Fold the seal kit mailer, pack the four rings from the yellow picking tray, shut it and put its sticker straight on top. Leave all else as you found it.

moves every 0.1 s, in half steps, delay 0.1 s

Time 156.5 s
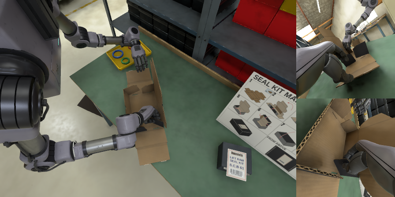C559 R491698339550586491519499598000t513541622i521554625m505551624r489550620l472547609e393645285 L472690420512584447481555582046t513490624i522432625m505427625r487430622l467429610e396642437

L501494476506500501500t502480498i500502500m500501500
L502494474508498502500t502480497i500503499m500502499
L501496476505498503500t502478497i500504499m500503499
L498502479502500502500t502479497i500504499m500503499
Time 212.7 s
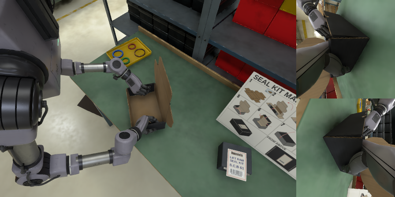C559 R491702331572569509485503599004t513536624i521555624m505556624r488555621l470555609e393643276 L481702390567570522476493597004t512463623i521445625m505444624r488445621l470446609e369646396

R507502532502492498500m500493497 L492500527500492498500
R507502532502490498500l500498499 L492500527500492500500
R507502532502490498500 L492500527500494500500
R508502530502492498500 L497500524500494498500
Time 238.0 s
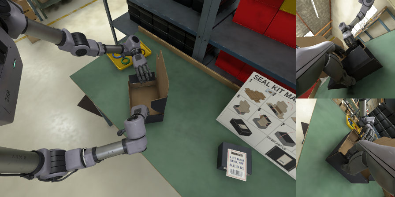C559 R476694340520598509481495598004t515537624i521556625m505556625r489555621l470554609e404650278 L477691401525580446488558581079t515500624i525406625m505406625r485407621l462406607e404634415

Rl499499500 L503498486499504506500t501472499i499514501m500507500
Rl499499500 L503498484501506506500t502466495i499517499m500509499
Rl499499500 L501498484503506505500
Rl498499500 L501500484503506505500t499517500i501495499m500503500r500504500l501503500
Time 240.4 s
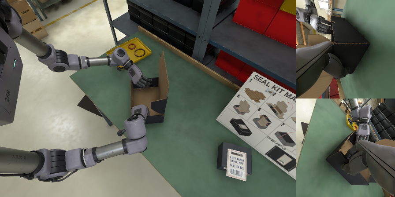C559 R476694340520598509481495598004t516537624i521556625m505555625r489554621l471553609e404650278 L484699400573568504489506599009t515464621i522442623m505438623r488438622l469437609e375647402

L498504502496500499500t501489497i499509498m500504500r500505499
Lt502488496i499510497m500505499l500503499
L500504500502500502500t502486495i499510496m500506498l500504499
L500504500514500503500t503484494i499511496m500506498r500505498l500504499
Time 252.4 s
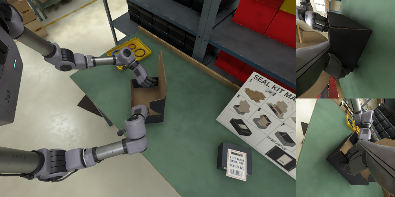C559 R476695340520597510480494598003t516538623i521557625m505555624r489554621l471552609e403650278 L490701400572569505494500600018t512471624i522438624m505438624r488437621l469437609e384646402

Lt502501501
Lt501499500
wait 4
L495496505
L491488504
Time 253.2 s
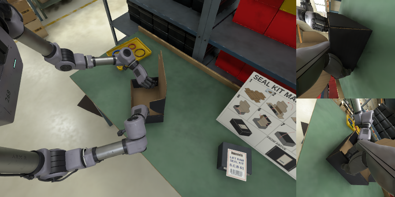C559 R476695340520597510480494598003t516538623i521557625m505555624r489554621l471552609e403650278 L490701400573569504494500600022t514472624i522435625m505435625r488435621l468434609e384646402

L491484504
L494486501
L496492499
L496498499
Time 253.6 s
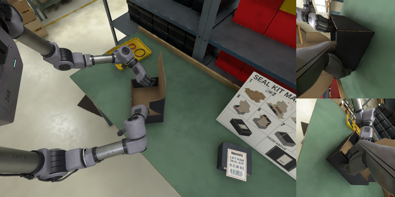C559 R476695340520597510480494598003t516538623i521556625m505555624r489554621l471552609e404650278 L489698401573568504495500600022t514472624i522435625m505435625r488435621l468434609e382646403

hold
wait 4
L496502501
hold
L498502500
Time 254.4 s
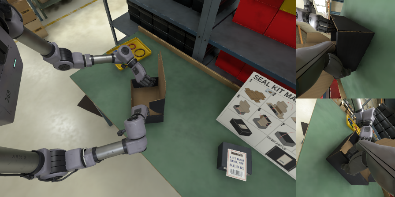C559 R476695340520597510480494598003t516538623i521556625m505555624r489554621l471552609e404650278 L489698401573568504495500600022t514472624i522435625m505435625r488435621l468434609e381646403

hold
hold
R496512499t504532484i498480491m500492496r500497499l500499500 Lt501497500i500504500m500503500r500503500l500502500
R498508500t503528487i499482493m500493497 Lt501495500i500505500m500505500r500504500l501504500
R500504500500500500500t503525489i499484493m500494497r500498499 Li499505500r500504500
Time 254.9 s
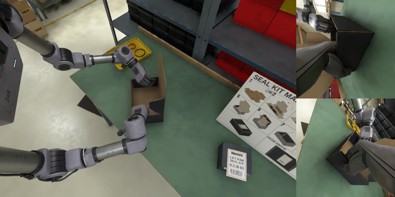C559 R476694340520597510480495598003t516538623i521557625m505556624r489554621l471553609e404650279 L489698401573568504495500600019t515471624i522437626m505436625r488436621l468435609e382646403

R500502500t502523490i499485494 Lt500496500i499506500m500505500r500504500l501504500
R500502500t502522491i499486494m500495497 Lt500496500i499505500m500505500r500504500l501504500
Rt502521492i499487495m500495498 L498500500i499506500m500505500r500504500
R502502500500498498500t502520492r500499500 L496500501500498500500t500496500i500501499m500505500r500504500l501504500
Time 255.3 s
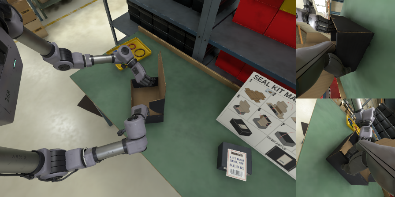C559 R476694340520597510480494598004t516537624i521557625m505556624r489554621l471552609e404650278 L489698400573568504495500600009t515466624i521443626m505442625r488441621l469440609e381646403

R502502500500496498500t501519492 L493502503500494500500t500497499i500504499m500501500r501506500l501505500
R504502501500494500500t501519493i499488496m500496498 L489502502500494500500t501489496i499507497m500502498r501506500l501506500
R504502499500494500500r500498499 L487500501500494500500t502482493i499510496m500504497r500502499
R504502499500492500500 L487500503500492500500t502480492i499510496r500503499
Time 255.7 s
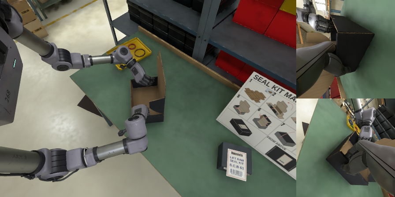C559 R477694340520597510477494597004t516537624i521557626m505556625r489555621l471552609e405650278 L487698401573568506491500600006t515465624i521445625m505444625r489445622l470446609e378647402

R504502499500490500500t501518493 L487500501500490500500m500504498r500504498l500502500
R506502499500492500500 L487500501500490500500r500503499
R506502501500492500500 L485500501500492500500i499510496r500504498
R506502501500490500500 L485500503500492500500
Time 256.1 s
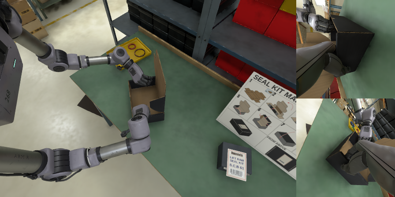C559 R478694340520597512472494596004t516537624i521557626m505556624r489554621l471552609e408650278 L484698401572568511485500599005t515464624i521445625m505444625r488445622l471447609e374647402

R506502501500492500500 L485500501498490500500
R504502501500492500500 L487500501498490500500
R504502501500492500500 L487502501500492500500
R504502501500494500500 L492500500500494500500
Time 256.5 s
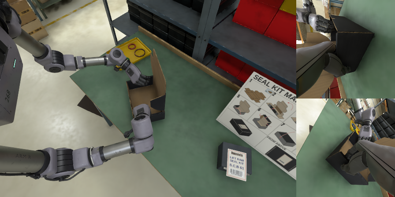C559 R479694340518597513465494593004t516537624i521557626m505556624r489554621l471552609e412649279 L481698402571568516478500598005t515464624i521445625m505444625r488444622l471448609e369648401

R504502501500494500500 L492500500500496500500
hold
L498500500500498500500
L500500500
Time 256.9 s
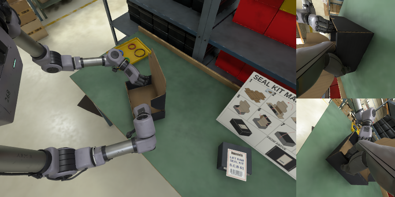C559 R479694340518597513462494592004t516537624i521557626m505556624r489554621l471552609e413649279 L479698402571568518476500597005t515464624i521445625m505444625r488445622l471448609e367648401

hold
hold
hold
L502500500t503481493r500503499
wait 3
Rt500509497i500494498m500498499r500499500 Lt501490497i500505498m500502499r500502499l500501500
Rt500501500i500499500m500499500r500500501l500501500 Lt499500500i500501500m500501500r500501500l500500501
Rt500499500i500501500m500501500r500501500 Lt500501500i500499500m500499500r500499500l500499500
Lr500499500l500498500
Rt500499500i500501500m500501500r500502499l500501500 Lt500500499i500499500m500499500r500498500l500498500
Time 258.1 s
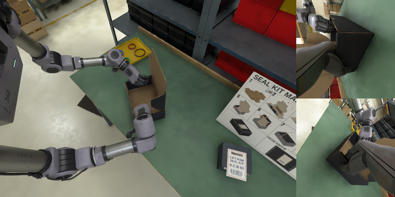C559 R479694340518597513462494592007t516535624i521558626m505557625r489555622l471553609e413649279 L480698402571568518475500597008t515466624i521444625m505443625r488444622l471447610e367648401

Ri500501500m500502500l500502500 Lt500501500i500499500m500498500l500498500
Rt500495500i500505500m500505500r500505500l499505500 Lt500505500i501495500m500495500r500495500l499495500
Rt500491500i501510499m500509500r499510501l498512500 Lt500508500i501489499m500492500r499491500l498490500
Ri501509499r499510501l498510500 Lt500506500i501491499l498492500
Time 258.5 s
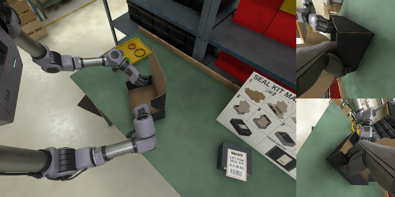C559 R479695340518597513462494592013t516532624i522561626m505560625r488558621l470556609e413649279 L480698402571568518475500597014t515469624i522441625m505440625r488440622l470443610e367648401

R500500500t499495500i500505499 Lt500503500i500495500l499494500
Ri500501500l499505500 Lm500498500l499495500
Rm500501500r500501500
hold
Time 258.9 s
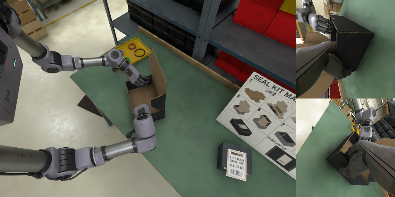C559 R479695340518597513462494592026t515526624i522568625m505566625r487567622l468566609e413649279 L480698402571568518475500597025t515473624i522433625m505434625r487433622l468434610e367648401

hold
hold
hold
R498478498500506500500t500499500i500502500m500502500r500502500l500502500 L500486500t500502500i500497500m500497500r500497500l499497500
R493440494500518500500 L498460500
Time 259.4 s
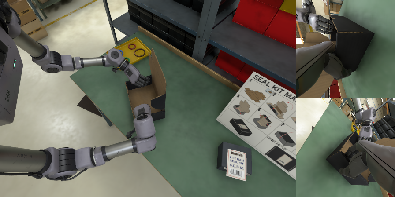C559 R479694340518597513462494592027t515526624i522568625m505567625r487567622l468568609e413649279 L480698402571568518475500597025t515473624i522434625m505434625r487433622l468433610e367648401

R492426488501524506500 L496444499
R496444481503526513500l500501500 L494440499
R500466471506524518500 L498440500
R501478467508524520500 L498440500
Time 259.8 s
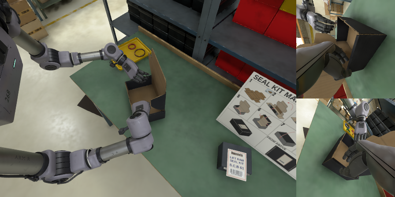C559 R478680336513598513482490598030t515525624i523570625m505569625r487569622l467570609e410650274 L479684402571568518475500597029t515475624i522431625m505431625r487431622l467430610e364646406

R501484465508524520500 L491450512496498507500
R501488465510524521500 L480472535491494521500
R501486465510524522500 L475486552487492530500
R503486466510524522500 L472490555487490534500
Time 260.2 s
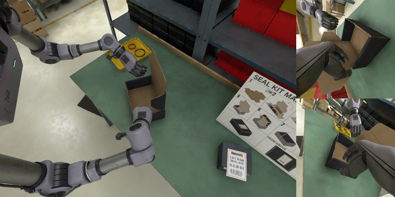C559 R478677329500598518502482598030t515525624i523570625m505569625r487569622l467570609e411650264 L474677408560578517471501596029t515475624i522431625m505431625r487430622l467430610e364642416

R502486464510524521500 L472492555487490534500
R500488463510524521500 L472492555487492534500
R504488470510524521500 L472492555487492534500
R513490478508524520500 L474492556489492534500
